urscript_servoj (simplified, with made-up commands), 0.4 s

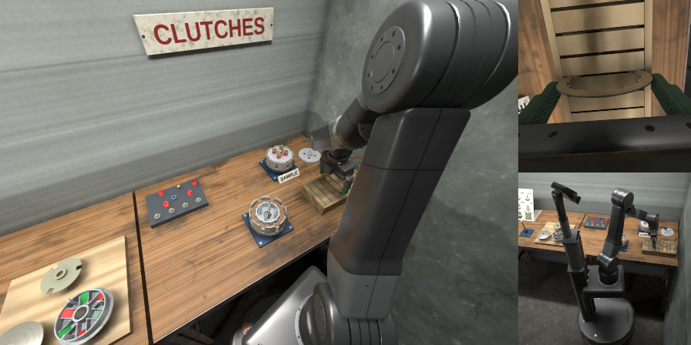R joints -49 28 101 -13 47 69, 418 262 938, 17 -4 -98, -20 -98 1, 110. Torso joints 432. Base. Head 50 45. Camera -117 64 1476, 45 54 -71, 77 -64 0
servoj([-0.8558, 0.4915, 1.7694, -0.2184, 0.8118, 1.2067])
rq_move(0)
set_torso([0.432])
set_base([0.000, 0.000, 0.0000])
set_head([0.8729, 0.7836])

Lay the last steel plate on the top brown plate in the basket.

servoj([-0.8561, 0.5055, 1.7772, -0.2224, 0.7911, 1.2134])
